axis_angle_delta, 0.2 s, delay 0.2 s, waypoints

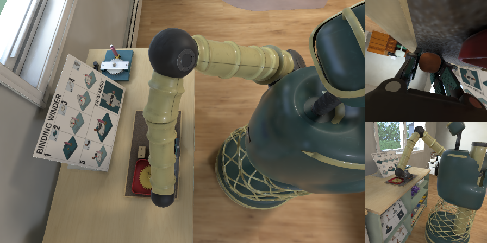R 515 29 789, -5 -90 -44, 100 -6 1, 31. Base. Camera 395 270 1668, 8 -37 -93, -100 -2 -8

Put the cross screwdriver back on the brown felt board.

position: -0.1 -0.1 0.0; rotation: 0.96 -0.14 0.26 0.2; gripper: 4.8
base: 0.0 0.0 0.0
